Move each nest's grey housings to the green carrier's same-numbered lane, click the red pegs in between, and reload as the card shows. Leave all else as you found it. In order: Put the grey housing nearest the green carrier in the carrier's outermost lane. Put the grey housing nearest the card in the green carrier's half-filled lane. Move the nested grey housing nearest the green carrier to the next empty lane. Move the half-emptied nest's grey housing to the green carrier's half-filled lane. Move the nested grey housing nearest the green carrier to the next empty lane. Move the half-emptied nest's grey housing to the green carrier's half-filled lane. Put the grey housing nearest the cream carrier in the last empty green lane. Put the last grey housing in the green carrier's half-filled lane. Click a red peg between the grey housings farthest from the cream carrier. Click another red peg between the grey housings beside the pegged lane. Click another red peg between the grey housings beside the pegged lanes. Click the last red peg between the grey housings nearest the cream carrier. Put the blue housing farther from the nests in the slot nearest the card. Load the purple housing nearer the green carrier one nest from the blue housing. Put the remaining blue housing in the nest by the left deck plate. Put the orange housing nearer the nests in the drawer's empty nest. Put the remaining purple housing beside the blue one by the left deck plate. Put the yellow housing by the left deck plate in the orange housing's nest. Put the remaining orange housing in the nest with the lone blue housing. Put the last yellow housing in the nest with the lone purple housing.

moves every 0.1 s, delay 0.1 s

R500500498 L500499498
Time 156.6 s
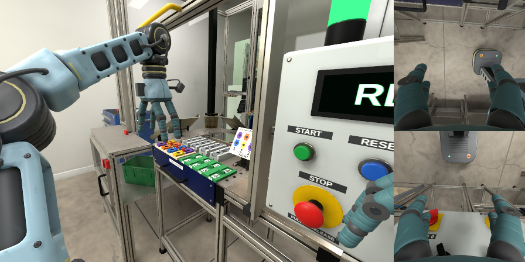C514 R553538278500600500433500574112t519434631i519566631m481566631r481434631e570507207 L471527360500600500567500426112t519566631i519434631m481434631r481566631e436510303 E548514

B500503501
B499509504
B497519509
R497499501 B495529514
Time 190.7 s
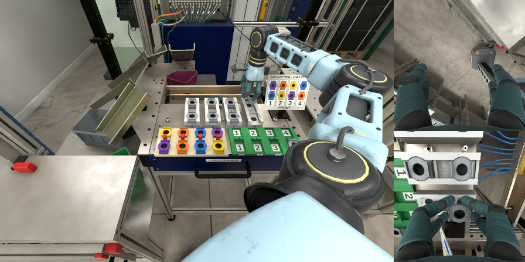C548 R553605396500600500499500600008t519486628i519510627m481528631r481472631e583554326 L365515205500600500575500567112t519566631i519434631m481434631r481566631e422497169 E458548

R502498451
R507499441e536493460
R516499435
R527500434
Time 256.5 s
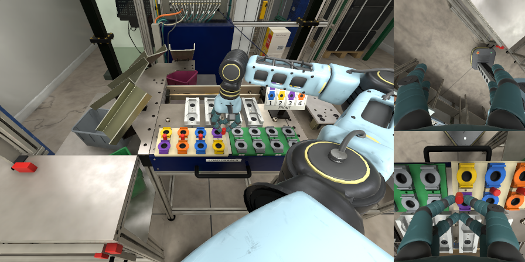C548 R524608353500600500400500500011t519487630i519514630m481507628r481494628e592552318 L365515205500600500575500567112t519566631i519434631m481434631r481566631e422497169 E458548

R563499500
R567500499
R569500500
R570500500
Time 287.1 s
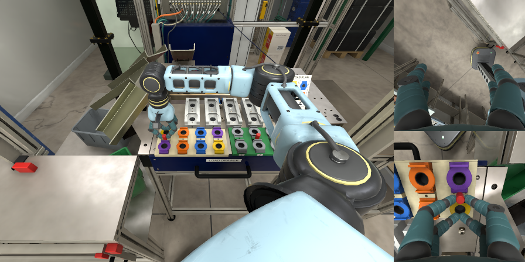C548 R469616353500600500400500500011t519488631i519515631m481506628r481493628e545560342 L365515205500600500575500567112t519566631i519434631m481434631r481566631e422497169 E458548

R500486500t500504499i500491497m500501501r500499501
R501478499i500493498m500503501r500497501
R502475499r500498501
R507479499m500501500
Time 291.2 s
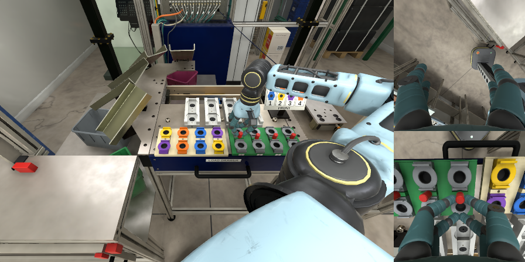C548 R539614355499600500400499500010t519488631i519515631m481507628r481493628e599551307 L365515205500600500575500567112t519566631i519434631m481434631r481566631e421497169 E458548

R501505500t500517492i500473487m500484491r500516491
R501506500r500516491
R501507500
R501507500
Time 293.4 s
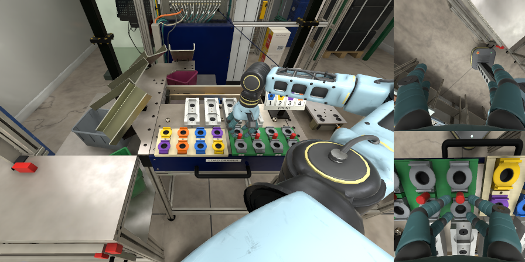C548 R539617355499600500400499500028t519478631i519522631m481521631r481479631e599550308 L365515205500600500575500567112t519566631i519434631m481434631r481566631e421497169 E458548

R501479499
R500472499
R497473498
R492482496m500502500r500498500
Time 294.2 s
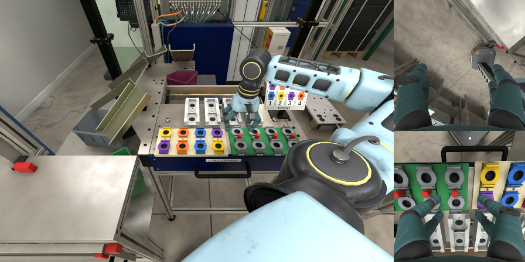C548 R535607353499600500400499500064t519460631i519540631m481540631r481460631e598550309 L365515205500600500575500567112t519566631i519434631m481434631r481566631e421497169 E458548

R442499477500500500500
R438499475
R442506476500500500500
R449517479
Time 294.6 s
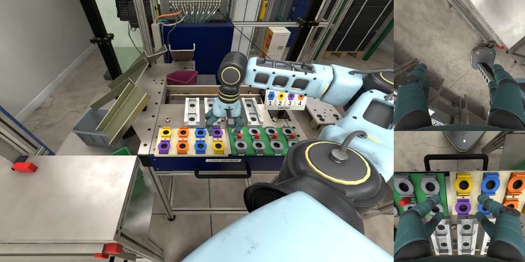C548 R519607347500600500400500501064t519460631i519540631m481540631r481460631e590552320 L365515205500600500575501567112t519566631i519434631m481434631r481566631e421497169 E458548

R460523483
R471522487
R482516491
hold
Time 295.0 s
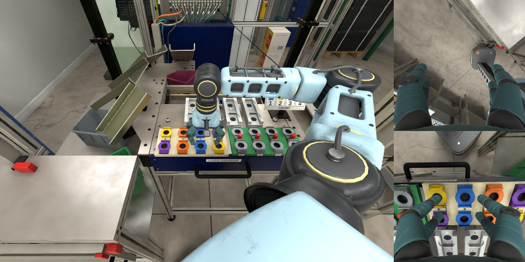C548 R504613342501600500400501501064t519460631i519540631m481540631r481460631e580555329 L365515205500600500575500567112t519566631i519434631m481434631r481566631e422497169 E458548

hold
hold
R500500499
hold
hold
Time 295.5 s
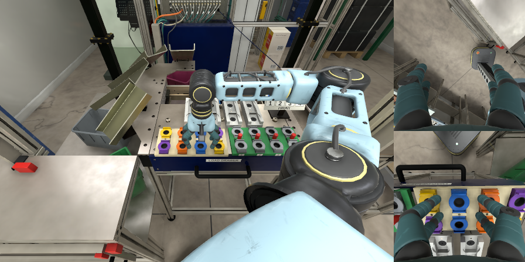C548 R502615340500600500400500501064t519460631i519540631m481540631r481460631e578556330 L365515205500600500575500567112t519566631i519434631m481434631r481566631e422497169 E458548

R501510500t500512500i500488500m500488500r500512500
R501519499
R502519499t500512500i500488500m500488500r500512500
R501512499t500512500i500488500m500488500r500512500
Rt500506500i500494500m500494500r500506500
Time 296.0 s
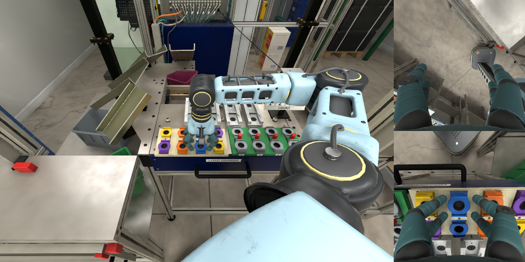C548 R502619340500600500400500501042t519472631i519530631m481529631r481471631e578557331 L365515205500600500575500567112t519566631i519434631m481434631r481566631e422497169 E458548

Rt500504499i500493499m500493499r500507499
Rt500506498i500489497m500489497r500511497
Rt500509497i500485495m500485495r500515495
hold
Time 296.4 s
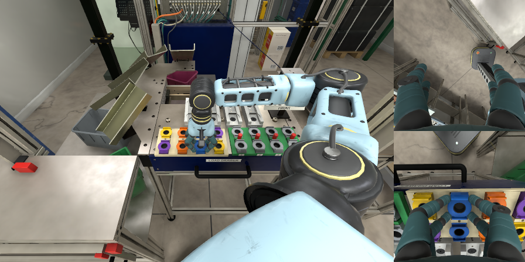C548 R502620341500600500400500501029t519478631i519523631m481523631r481477631e578557330 L365515205500600500575500567112t519566631i519434631m481434631r481566631e422497169 E458548

Rm500487496
hold
R501499499
R501493499
R501485499
R500475500
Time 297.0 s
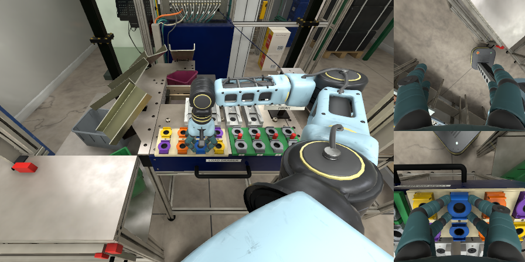C548 R502619340500600500400500501027t519479630i519522631m481522630r481478631e578557330 L365515205500600500575500567112t519566631i519434631m481434631r481566631e422497169 E458548

R501467500
R505465502
R511467505
R519477511
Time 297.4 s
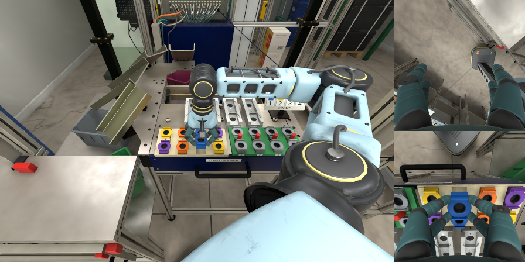C548 R503610341500600500400500500027t519479630i519522631m481522630r481478631e578556330 L365515205500600500575500567112t519566631i519434631m481434631r481566631e422497169 E458548

R527487516
R537494522
R545498527
R551499531
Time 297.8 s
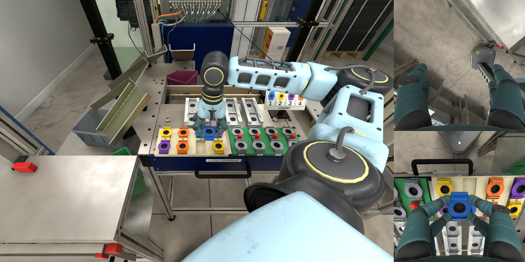C548 R511606346499600500400499500027t519479630i519522631m481522630r481478631e584554326 L365515205500600500575500567112t519566631i519434631m481434631r481566631e422497169 E458548

R555500533e526497473 Le499500501
R557499534
R557500534
R557500534
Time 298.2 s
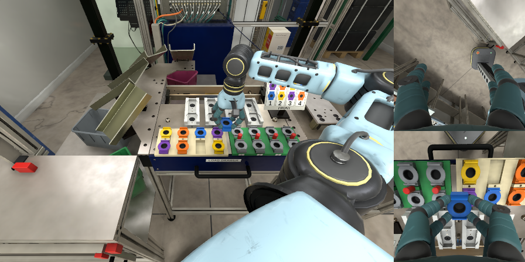C548 R525605355499600500400499500027t519479630i519522631m481522630r481478631e592552317 L365515205500600500575500567112t519566631i519434631m481434631r481566631e421497169 E458548

R557500534
R556499534
R553500532
R547504528
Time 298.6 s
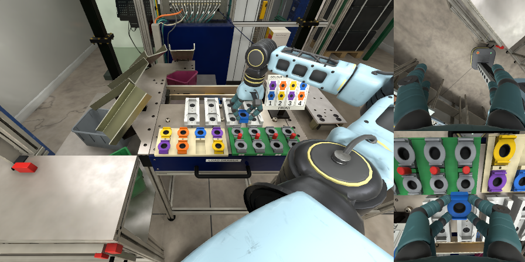C548 R542606366499600499400499500027t519479630i519522631m481522630r481478631e596551311 L365515205500600500575500567112t519566631i519434631m481434631r481566631e421497169 E458548

R539509523
R529513517
R520514511
R512511506
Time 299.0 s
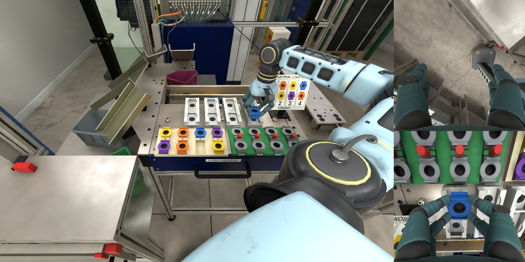C548 R556608374499600499400499500027t519479630i519522631m481522630r481478631e597550310 L365515205500600500575500567112t519566631i519434631m481434631r481566631e421497169 E458548

hold
hold
hold
hold
R500499499
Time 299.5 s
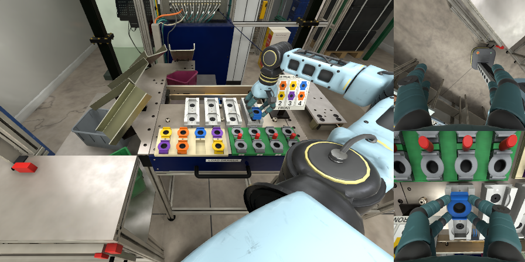C548 R558611376500600500400500501027t519479630i519522631m481522630r481478631e597550310 L365515205500600500575500567112t519566631i519434631m481434631r481566631e421497169 E458548

hold
hold
R499499499
hold
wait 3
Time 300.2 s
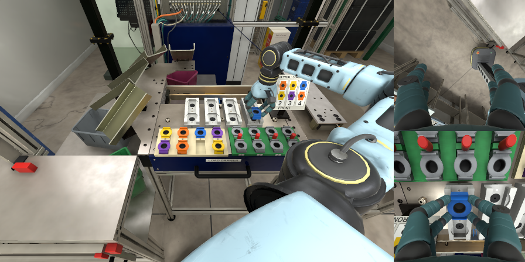C548 R558611376500600500400500501027t519479630i519522631m481522630r481478631e597550310 L365515205500600500575500567112t519566631i519434631m481434631r481566631e421497169 E458548

R500502498
R501505498500499500500
R501509498
R501510498
R500508499
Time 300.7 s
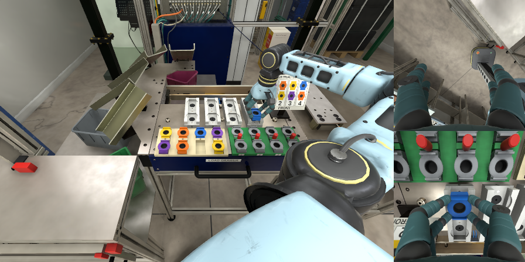C548 R558613376500600500400500500027t519479630i519522631m481522630r481478631e597550310 L365515205500600500575500567112t519566631i519434631m481434631r481566631e421497169 E458548

hold
hold
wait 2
Rt500504499i500494498m500493498r500507498
Rt500499500i500501500m500501500r500501500
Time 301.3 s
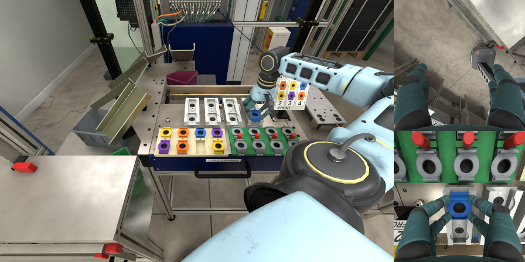C548 R558614376500600500400500500027t519479630i519522631m481522630r481478631e597550310 L365515205500600500575500567112t519566631i519434631m481434631r481566631e421497169 E458548

Rt500498500i500502500m500502500r500498500
Rt500496500i500504500m500504500r500496500
Rt500495500i500504500m500504500r500495500
Rt500497500
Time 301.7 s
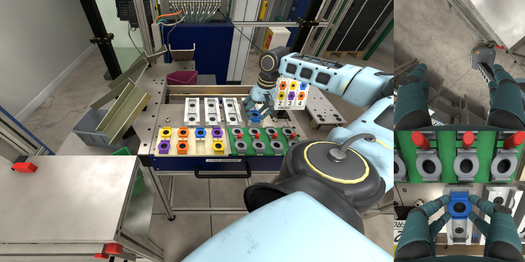C548 R558614376500600500400500500034t519475630i519525631m481525631r481476631e597550310 L365515205500600500575500567112t519566631i519434631m481434631r481566631e421497169 E458548

Rr500497500
Rr500497500
hold
Rr500499500
hold
Rr500501500
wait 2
R500492499t500488500i500512500m500512500r500488500
R500484499t500483500i500516500m500516500r500484500
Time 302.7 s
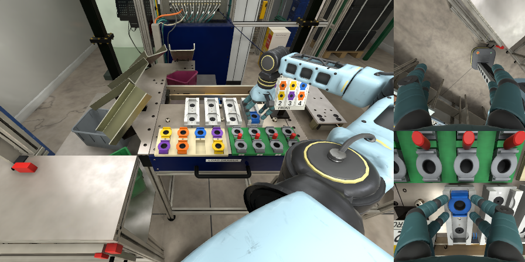C548 R558614376500600500400500500038t519473630i519528631m481528631r481472631e597550310 L365515205500600500575500567112t519566631i519434631m481434631r481566631e421497169 E458548

R500478498
R501478498t500493500i500508500m500508500r500492500e501502499
R500484498500504500500e501503499
R500491499500509500500
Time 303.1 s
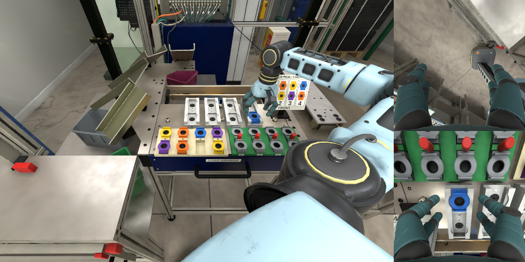C548 R558610376500600500400500500068t519458630i519541631m481541631r481458631e597550310 L365515205500600500575500567112t519566631i519434631m481434631r481566631e421497169 E458548

R498496499500517500500
R497499499500525500500m500501500
R496499499500534500500
R496499499500542500500
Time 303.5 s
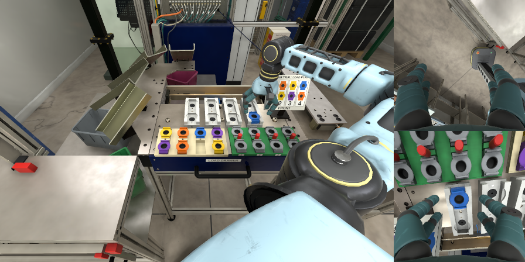C548 R558607375500600500401500514071t519457631i519543631m481543631r481456631e597551310 L365515205500600500575500567112t519566631i519434631m481434631r481566631e421497169 E458548

R495499499500548500500
R495499499500552500500
R494499499500553500500
R494499499500554500500
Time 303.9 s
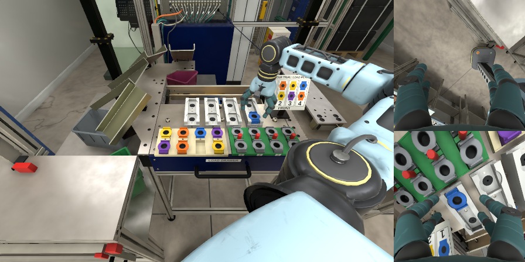C548 R556607376500600500415500552071t519457631i519543631m481544631r481456631e597551311 L365515205500600500575500567112t519566631i519434631m481434631r481566631e421497169 E458548

R494500499500552500500e498503504
R495500499500550500500
R496503499500543500500
R496506499500536500500
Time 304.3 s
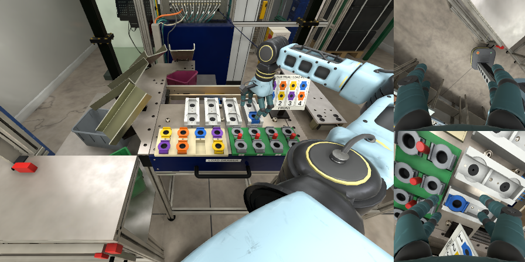C548 R554607376500600500462500593071t519457631i519543631m481544631r481456631e596551312 L365515205500600500575500567112t519566631i519434631m481434631r481566631e421497169 E458548

R497509499500527500500
R498510498500519500500
R499508498501511500500
hold
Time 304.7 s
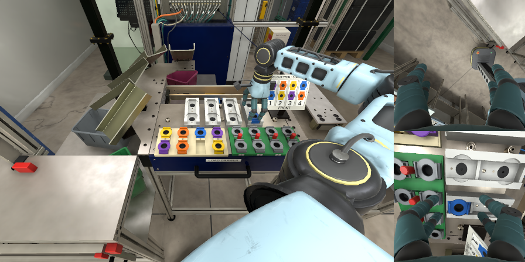C548 R553609376500600499495501600071t519457631i519543631m481544631r481456631e596551312 L365515205500600500575500567112t519566631i519434631m481434631r481566631e421497169 E458548

hold
R501500499500501500500
hold
hold
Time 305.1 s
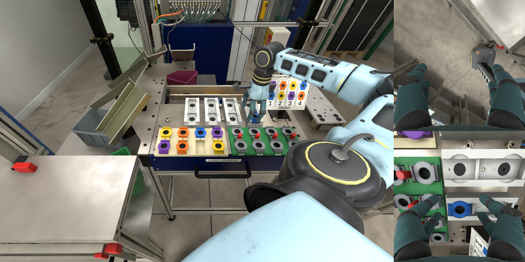C548 R553611375500600500500500600071t519457631i519543631m481544631r481456631e596551312 L365515205500600500575500567112t519566631i519434631m481434631r481566631e421497169 E458548

R500508499t500507500i500494500m500494500r500506500
R500516499500499500500t500513500i500488500m500488500r500512500
R500516499t500513500i500488500m500488500r500512500
Rt500512500i500488500m500488500r500512500
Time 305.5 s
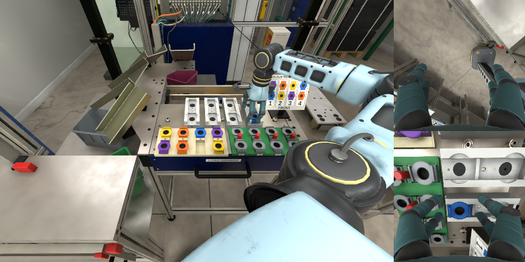C548 R553612376500600500500500600065t519460631i519541631m481541631r481459631e596551313 L365515205500600500575500567112t519566631i519434631m481434631r481566631e421497169 E458548

Rt500512500i500488500m500488500r500512500
Rt500504500i500488500m500488500r500512500
R501500499t500504501i500495500m500501500r500499500
Rt499500500m500498499r500502499
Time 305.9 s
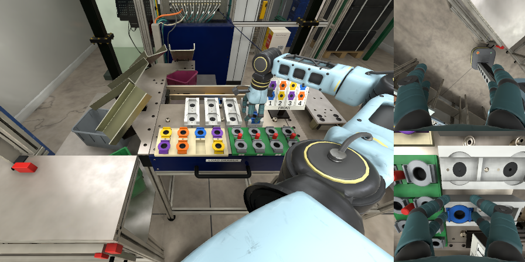C548 R553615376501600500499500600032t519477631i519525631m481530632r481471632e595551313 L365515205500600500575500567112t519566631i519434631m481434631r481566631e421497169 E458548

Rt500504499i500496498m500492498r500508498
Rt500506498i500492497m500488497r500512497
Rt500506498i500491497m500487497r500513497
R501499499t500505499i500492498m500486497r500514497
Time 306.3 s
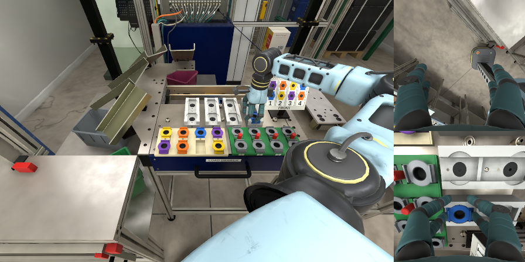C548 R553615376501600500499500600026t519479630i519521630m481530631r481471631e595551313 L365515205500600500575500567112t519566631i519434631m481434631r481566631e421497169 E458548

R501493499t500504499i500494499m500485497r500515497
R501486499t500503499i500495498m500484496r500517496
R500475499t500503499i500496499m500483496r500518496
R500468500t500503499i500496498m500481495r500519495
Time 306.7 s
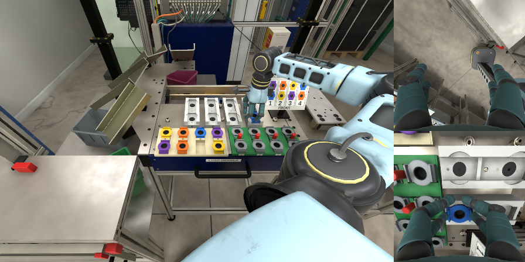C548 R553614376500600500499500600009t519486629i519511628m481529631r481472631e596551312 L365515205500600500575500567112t519566631i519434631m481434631r481566631e421497169 E458548

R500471504i500497499
R500480511
R500490521
R500496532
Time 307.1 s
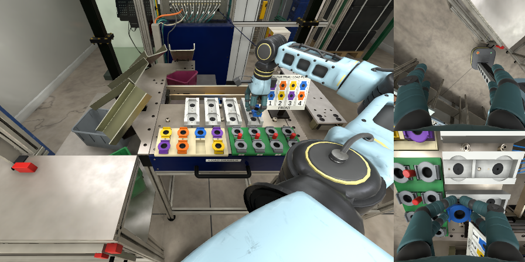C548 R553605377500600500499500600003t519488628i519508626m481528631r481472631e595551313 L365515205500600500575500567112t519566631i519434631m481434631r481566631e421497169 E458548

R501498543
R500499549501501500500
R500502545
R500505534
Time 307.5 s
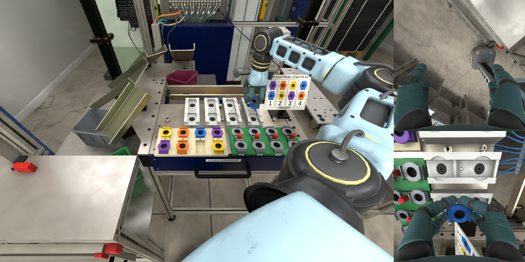C548 R553604389500600499500501600003t519488628i519507626m481528631r481472631e588552321 L365515205500600500575500567112t519566631i519434631m481434631r481566631e421497169 E458548

R501509521
R501512511
R501510504
hold
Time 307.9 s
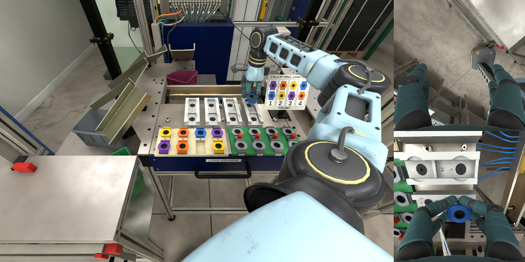C548 R553607397500600499500501600003t519489628i519507626m481528631r481472631e582554327 L365515205500600500575500567112t519566631i519434631m481434631r481566631e422497169 E458548

hold
hold
hold
R500507499500499500500
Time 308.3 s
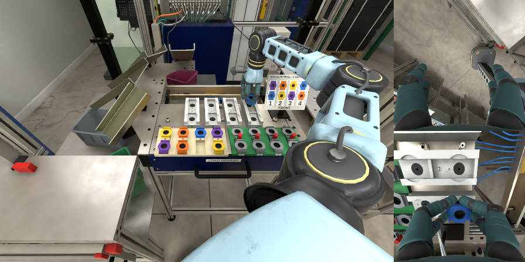C548 R553609398500600500500500600003t519489628i519507626m481528631r481472631e582554327 L365515205500600500575500567112t519566631i519434631m481434631r481566631e421497169 E458548

R500514498
R500518498
R500516499500499500500
R500510499
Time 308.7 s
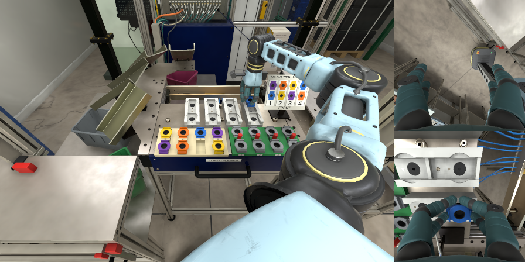C548 R553613398500600500500500600003t519489628i519507626m481528631r481472631e582554327 L365515205500600500575500567112t519566631i519434631m481434631r481566631e421497169 E458548

hold
hold
hold
hold
Rt500498501i500502501m500483496r500517496
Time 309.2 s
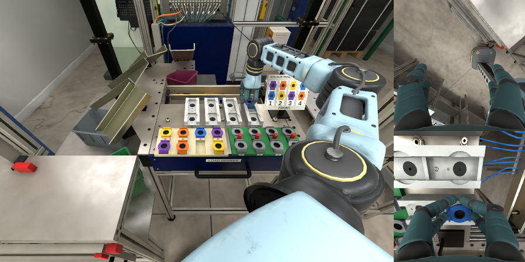C548 R553615398500600500499500600003t519489628i519507626m481528631r481472631e582555327 L365515205500600500575500567112t519566631i519434631m481434631r481566631e421497169 E458548

Rt500490502i500511503m500491498r500509498
Rt500482503i500521505m500501500r500499500
Rt500482502i500523504m500504500r500496500
Rm500504500r500496500
Rm500503500r500496500
